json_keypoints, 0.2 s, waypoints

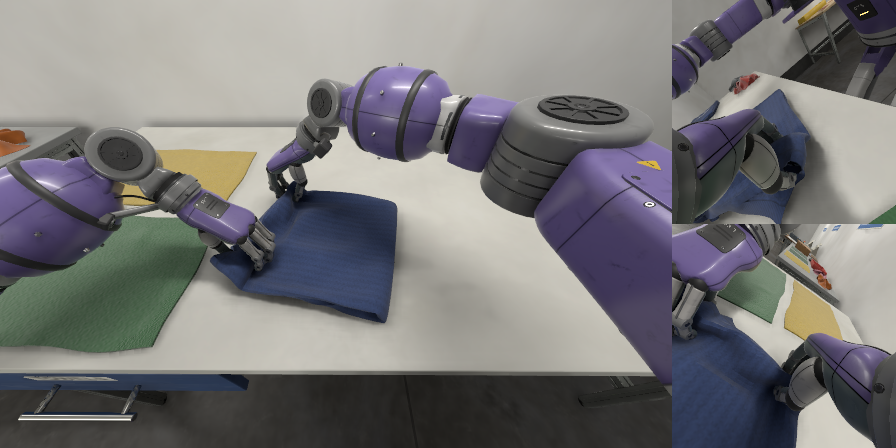R 609 101 833, -1 -3 -100, 21 98 -3, 9, tips 17 38 122, 21 63 125, 4 62 124, -12 60 122. L 441 162 819, -2 -11 -99, 21 97 -11, 31, tips 15 -26 123, 21 -71 124, 4 -74 125, -12 -73 122. Base. Head 0 46. Camera 205 0 1159, 70 0 -72, 0 -100 0
{"right": {"points": [610.0, 104.8, 952.8, 606.2, 86.8, 833.3, 612.4, 115.6, 832.4], "thumb": [17.4, 38.1, 122.3], "index": [21.2, 63.0, 125.1], "middle": [4.0, 62.2, 124.2], "ring": [-12.3, 59.7, 121.6]}, "left": {"points": [443.4, 174.6, 938.5, 446.0, 186.7, 816.4, 435.5, 136.7, 822.0], "thumb": [15.2, -26.4, 123.0], "index": [20.7, -71.1, 124.5], "middle": [3.6, -74.5, 124.6], "ring": [-12.3, -73.0, 121.9]}, "base": [0.0, 0.0, 0.000], "head": [-0.001, 0.800]}

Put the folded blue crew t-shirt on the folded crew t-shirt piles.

{"right": {"points": [610.3, 104.7, 952.0, 607.5, 91.3, 832.3, 611.7, 110.8, 831.7], "thumb": [17.2, 52.5, 116.5], "index": [20.3, 51.6, 121.3], "middle": [4.2, 58.4, 122.9], "ring": [-12.6, 59.1, 121.6]}, "left": {"points": [443.4, 172.6, 937.5, 446.8, 188.3, 815.0, 434.7, 131.1, 821.5], "thumb": [15.2, -20.3, 125.0], "index": [20.7, -73.0, 125.5], "middle": [3.6, -73.5, 125.6], "ring": [-12.3, -74.9, 121.9]}, "base": [0.0, -0.2, 0.000], "head": [-0.004, 0.800]}
